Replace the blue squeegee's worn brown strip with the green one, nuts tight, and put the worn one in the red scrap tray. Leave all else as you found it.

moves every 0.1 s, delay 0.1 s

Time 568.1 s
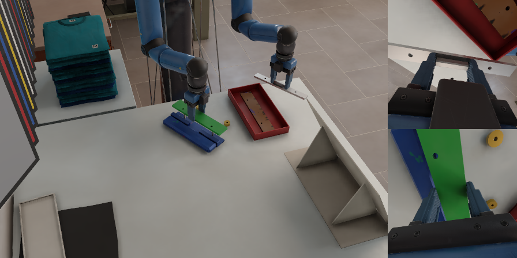C544 R502779555499600499566501575049e456739617 L589772597502600496425504566059e551738666

R502509503
hold
hold
R500502500
R500505500
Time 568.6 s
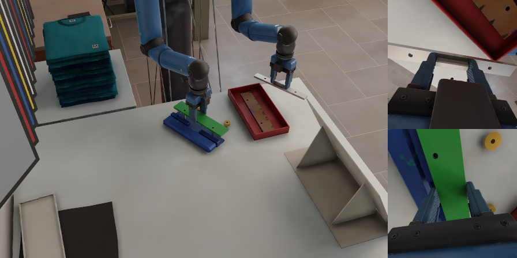C544 R503782557500600500566500575049e455739619 L589772597502600496425504566059e551738666

R500507500
R499508500
R499510500
R500511500
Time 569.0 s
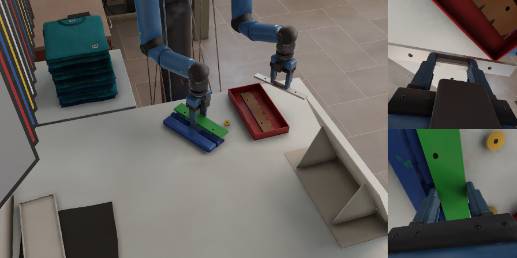C544 R503785556500600500566500575049e455739619 L589772597502600496425504566059e551738666

R500510501
R500508501
R500505500
hold
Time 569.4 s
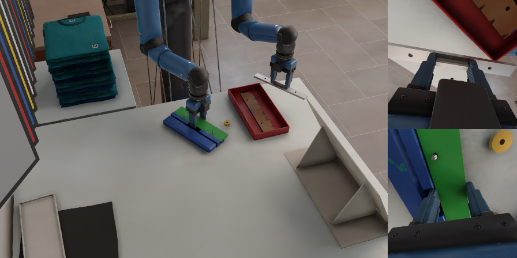C544 R503790557500600500566500575049e454739620 L589772597502600496425504566059e551738666

hold
R500500500500500500510
R500500500500500500509
hold
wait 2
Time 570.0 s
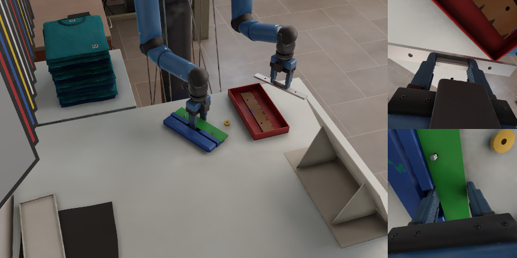C544 R503791557500600500566500575059e454739620 L589772597502600496425504566059e551738666

hold
R500498500 L499499500
R500491500 L492500496501500500500
R499483501 L483501492
R498475502500499500500 L471503486501500501500
